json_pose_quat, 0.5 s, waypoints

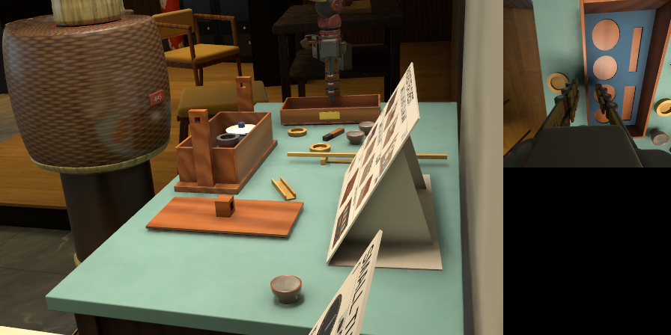R 453 612 843, 0 0 -100, 23 -97 0, 36. Base. Camera 1029 -1159 1313, -42 84 -35, 90 42 -9
{"arm": {"position": [0.453, 0.612, 0.843], "rotation": [0.002, -0.993, -0.115, 0.002], "gripper": 0.036}, "base": [0.000, 0.000, 0.000]}

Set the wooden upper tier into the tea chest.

{"arm": {"position": [0.453, 0.612, 0.821], "rotation": [0.004, -0.993, -0.115, 0.000]}}
